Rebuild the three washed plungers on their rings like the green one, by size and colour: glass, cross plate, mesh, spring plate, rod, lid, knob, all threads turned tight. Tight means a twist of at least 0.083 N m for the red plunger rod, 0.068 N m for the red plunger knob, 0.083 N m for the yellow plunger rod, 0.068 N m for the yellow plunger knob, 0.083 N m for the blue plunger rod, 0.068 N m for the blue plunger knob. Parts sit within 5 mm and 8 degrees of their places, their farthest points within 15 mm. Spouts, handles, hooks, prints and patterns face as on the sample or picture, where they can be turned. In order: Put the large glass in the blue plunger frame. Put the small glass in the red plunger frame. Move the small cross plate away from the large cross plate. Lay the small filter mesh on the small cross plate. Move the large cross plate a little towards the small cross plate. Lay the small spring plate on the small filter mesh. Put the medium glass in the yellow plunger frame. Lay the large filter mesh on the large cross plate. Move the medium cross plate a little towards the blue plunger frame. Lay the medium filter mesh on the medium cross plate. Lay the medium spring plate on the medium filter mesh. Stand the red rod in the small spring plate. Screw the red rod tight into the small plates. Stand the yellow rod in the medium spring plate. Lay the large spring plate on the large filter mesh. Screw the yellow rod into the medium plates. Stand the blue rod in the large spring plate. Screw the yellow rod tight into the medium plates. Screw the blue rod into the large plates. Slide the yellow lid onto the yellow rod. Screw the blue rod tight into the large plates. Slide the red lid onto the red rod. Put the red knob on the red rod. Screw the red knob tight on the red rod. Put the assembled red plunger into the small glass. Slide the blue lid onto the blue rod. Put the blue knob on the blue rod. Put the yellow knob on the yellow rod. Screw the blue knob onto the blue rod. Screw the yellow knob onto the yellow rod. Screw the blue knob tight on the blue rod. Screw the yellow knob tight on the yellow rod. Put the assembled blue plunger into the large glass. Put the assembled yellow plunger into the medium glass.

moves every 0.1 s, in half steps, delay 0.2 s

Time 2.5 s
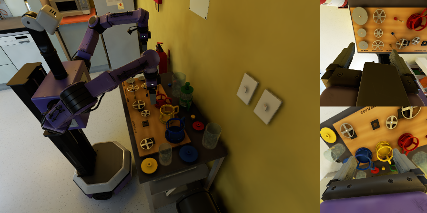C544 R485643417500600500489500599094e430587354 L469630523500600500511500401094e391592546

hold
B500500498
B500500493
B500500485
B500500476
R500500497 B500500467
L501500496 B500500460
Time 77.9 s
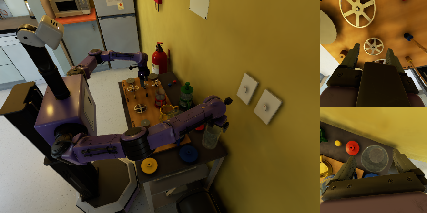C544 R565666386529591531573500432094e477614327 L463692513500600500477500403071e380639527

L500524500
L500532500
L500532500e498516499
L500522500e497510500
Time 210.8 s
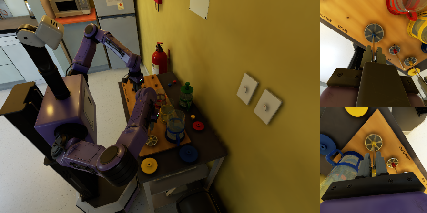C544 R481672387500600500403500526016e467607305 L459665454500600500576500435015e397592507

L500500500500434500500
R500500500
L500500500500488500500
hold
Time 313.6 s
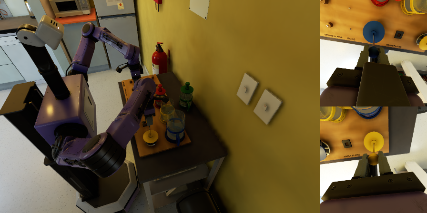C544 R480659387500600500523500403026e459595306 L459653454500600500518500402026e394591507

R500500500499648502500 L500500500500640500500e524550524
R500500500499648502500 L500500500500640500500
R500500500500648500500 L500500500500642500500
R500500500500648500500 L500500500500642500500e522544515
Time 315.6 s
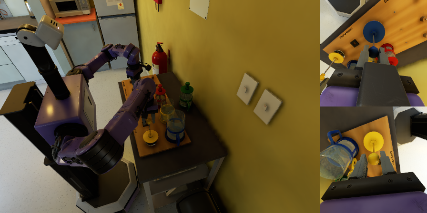C544 R480659387500600500403500474035e458592307 L459653454500600500554500584026e410627516

R498500499500352500500 L500500500500642500500
R500500500500352500500 L500500500500632500500
R500500500500354500500 L500500500500616500500
R500500500502354501500 L500500500500586500500
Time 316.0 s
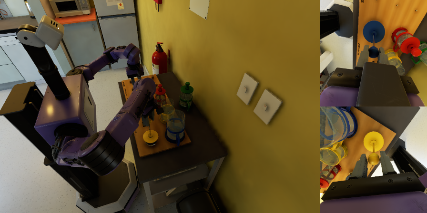C544 R480659387500600500452500412035e459594307 L459653454500600500598500522026e412632515

R500500500502354501500 L500500500
R500500500500352500500 L500500500500522500510
R500500500500352500500 L500500500500506500509
R498500499500354500500 L498500499500486500500
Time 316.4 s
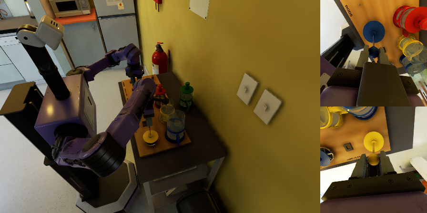C544 R480659387500600500530500405035e459595307 L459653454500600500595500468026e414636514

R498500499500354500500 L498500499500460500500
R500500500500354500500 L498500499500424500500
R500500500500352500500 L500500500500392500500
R500498500500352500500 L500500500500368500500
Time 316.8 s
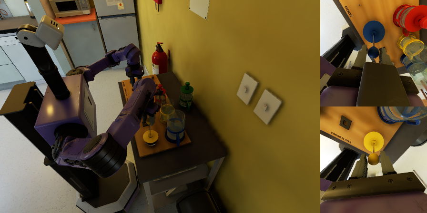C544 R480659387500600500589500455035e460596306 L459653454500600500596500472035e414635514

R500498500500354500500 L502500501500358500500e480456509
R500498500502354501500 L500498500501354498500
R500500500500354500500 L500498500501354498500
R500500500500352500500 L500500500501352498500e479454504
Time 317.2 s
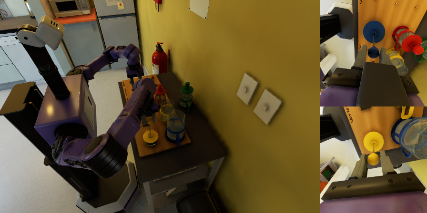C544 R480659387500600500594500534035e460596306 L459653454499600500594500535035e411629516

R500500500500352500500 L500500500498352499500
R500500500500354500500 L500500500498352499500
R500500500500354500500 L500498500498354499500
R500500500500364500500 L500498500500354500500e480454497
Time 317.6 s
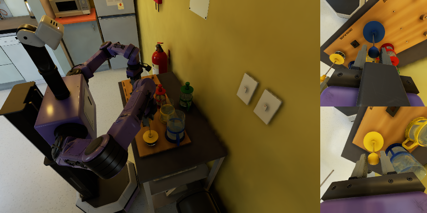C544 R480659387500600500540500591035e461596306 L459653454500600500539500592035e408621516

R498500499500380500500 L500498500500354500500
R500500500500410500500 L500500500500376500500
R500500500 L500500500500420500500
R500500500500476500500 L500500500500462500500
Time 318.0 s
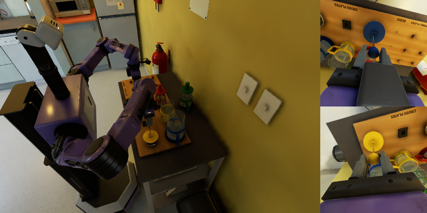C544 R480659387500600500466500594035e461597306 L459653454500600500460500592035e405614516

hold
hold
hold
L500500500500456500500e497492498
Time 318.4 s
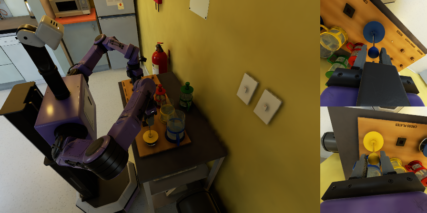C544 R480659387500600500445500584035e461597306 L459653454500600500431500572035e403610515

R500500500500500500489 L500500500500410500500
L500500500500370500500
R500500500500504500500 L500498500500358500500e482458488
R498500499500528500496 L498498499500354500500
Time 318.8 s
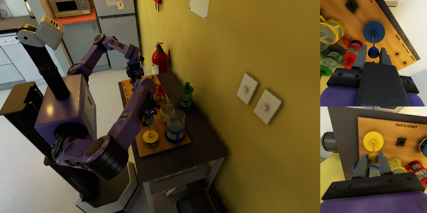C544 R480659387500600500445500584027e461597306 L459653454500600500414500552035e403609515

R500500500500556500500 L500498500500352500500
R500500500500594500500 L500500500500352500500e481454482
R500500500499620502500 L500500500500352500500
R500500500500636500500 L500500500500352500500e481456479
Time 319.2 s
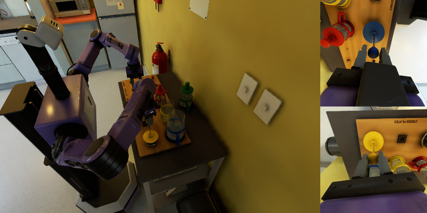C544 R480659387500600500460500592026e461597306 L459653454500600500403500474035e399602513

R500500500500644500500 L500500500500352500500
R498500499500646500500 L500500500500352500500e477452471
R498500499500646500500 L500498500500354500500
R500500500500646500500 L500498500500354500500e475450464
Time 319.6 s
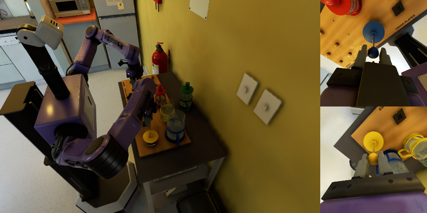C544 R480659387500600500532500595026e461597306 L459653454500600500452500412035e396595509

R500500500500646500500 L500498500500354500500
R500500500500648500500 L499500502500352500500e475448454
R500500500500648500500 L499500502500352500500e478456460
R500500500500648500500 L500500500501352498500e484468469
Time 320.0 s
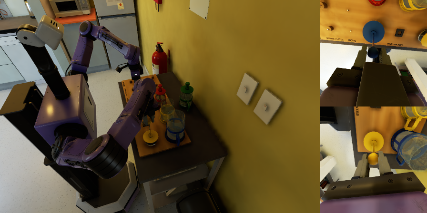C544 R480659387500600500590500543026e461596306 L459653454500600500530500405035e393586503

R500500500500646500500 L500500500501352498500e489478476
R499500502500646500500 L500500500500354500500e486472466
R500500500500646500500 L500500500500356500500e481464454
R500500500500646500500 L500498500500372500500
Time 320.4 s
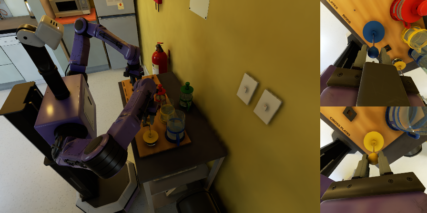C544 R480659387500600500593500464026e460596306 L459653454500600500590500457035e390580497

R500500500500648500500e493490502 L500498500501392498500
R500500500498648499500 L500498500501430498500
R500500500498648499500 L500500500498462499500
R499500502498646499500
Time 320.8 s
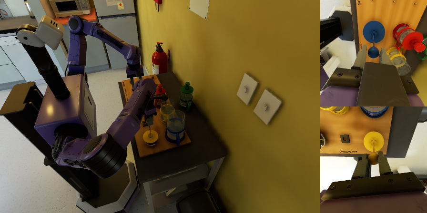C544 R480659387500600500539501408026e460596306 L459653454500600500597500525035e387574489

R500500500498646499500
R500500500500646500500
R501500498500646500500
R500500500500648500500
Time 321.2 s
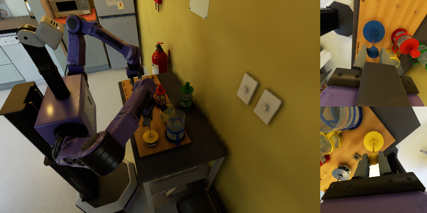C544 R480660387500600500461500408026e459594307 L459653454500600499594500535035e386573487

R500500500500648500500
R500500500498648499500
R500500500500644500500
R500500500500628500500
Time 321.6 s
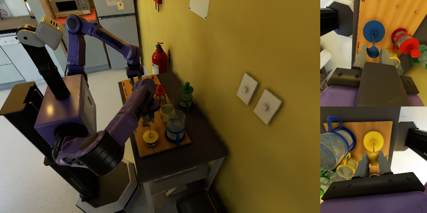C544 R480660387500600500406500465026e458593307 L459653454500600500594500535035e386573487

R500500500500606500500
R500500500500570500500
hold
hold
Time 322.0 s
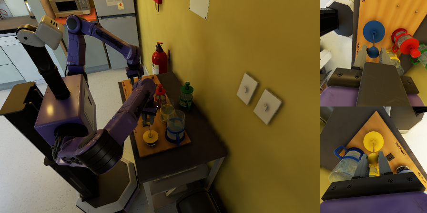C544 R480660387500600500405500532026e458592307 L459653454500600500594500535035e386573487

hold
hold
R500500500500500500510 L500500500502500501489
R500500500500500500509
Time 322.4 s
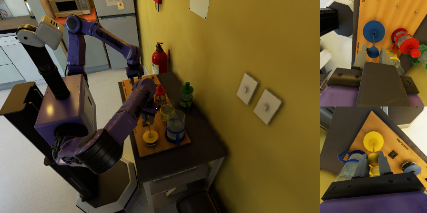C544 R480660387500600500409500542026e458592307 L459653454500600500594500535035e386573487

hold
L500500500500500500496
R500500500500496500500 L500500500500504500500
R500500500500474500500 L500500500500528500500e504512521
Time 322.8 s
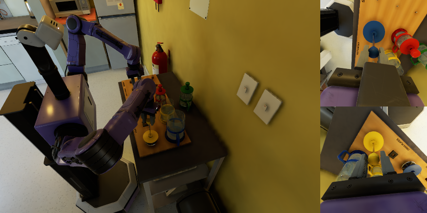C544 R480660387500600500409500542035e458592307 L459653454500600500594500535026e386573487

R500500500500444500500 L500500500500556500500
R500500500500408500500 L500500500500594500500e516534554
R500500500500380500500 L500500500500620500500
R500500500500364500500 L500500500500638500500e523552567
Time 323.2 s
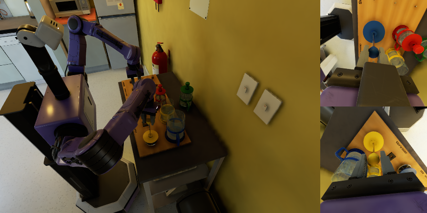C544 R480660387500600500404500527035e458592307 L459653454500600500598500518026e387574489

R500500500500356500500 L500500500500644500500
R500500500500354500500 L500500500500646500500e527560560
R500500500500352500500 L500500500500646500500
R500500500500352500500 L500500500499648502500e527558547
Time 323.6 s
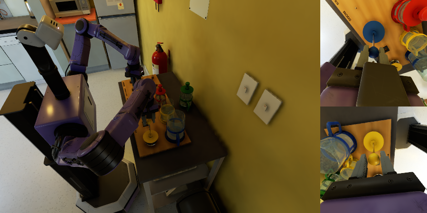C544 R480660387500600500410500456035e458593307 L459653454500600500585500447026e390581498

R500500500500352500500 L500500500499648502500
R500500500500354500500 L500500500500648500500e526556538
R498500499500354500500 L500500500500646500500
R498500499500354500500 L500500500500646500500
